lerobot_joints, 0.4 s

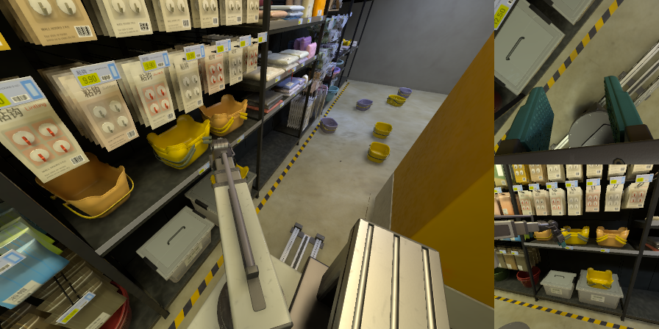R joints 44 41 49 2 -68 -4, 456 -383 1003, 29 -24 -93, -64 -76 0, 52. Torso joints 702. Base. Head -57 41. Camera 0 99 1591, 41 -64 -65, -84 -54 0
{"j1.pos": 43.8, "j2.pos": 40.7, "j3.pos": 49.4, "j4.pos": 1.6, "j5.pos": -68.0, "j6.pos": -4.0, "grip.pos": 55, "t1.pos": 701.8, "forward.pos": 0.0, "left.pos": 0.0, "turn_left.pos": 0.0, "pan.pos": -57.3, "tilt.pos": 40.8}

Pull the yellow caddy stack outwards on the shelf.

{"j1.pos": 43.6, "j2.pos": 40.6, "j3.pos": 49.3, "j4.pos": 1.5, "j5.pos": -67.9, "j6.pos": -3.8, "grip.pos": 55, "t1.pos": 701.8, "forward.pos": -1.0, "left.pos": -92.4, "turn_left.pos": 0.0, "pan.pos": -57.3, "tilt.pos": 40.8}
